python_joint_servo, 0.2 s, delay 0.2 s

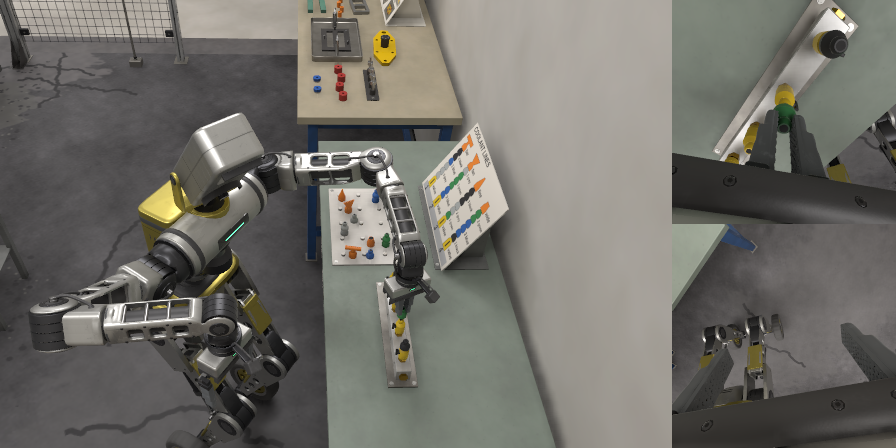R joints -10 121 29 116 -55 92 -143, 335 -315 1093, 0 0 -100, 0 -100 0, 110. L joints 100 32 -105 83 -81 81 14, 513 166 915, 0 0 -100, -57 -82 0, 14. Torso joints 374. Base. Camera 829 -810 2193, -34 63 -70, 86 50 3
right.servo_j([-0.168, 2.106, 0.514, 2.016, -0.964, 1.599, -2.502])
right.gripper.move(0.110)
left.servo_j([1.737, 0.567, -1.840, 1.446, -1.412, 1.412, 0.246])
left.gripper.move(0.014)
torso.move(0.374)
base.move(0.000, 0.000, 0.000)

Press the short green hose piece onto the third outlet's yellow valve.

left.servo_j([1.726, 0.562, -1.840, 1.439, -1.420, 1.400, 0.242])
left.gripper.move(0.000)
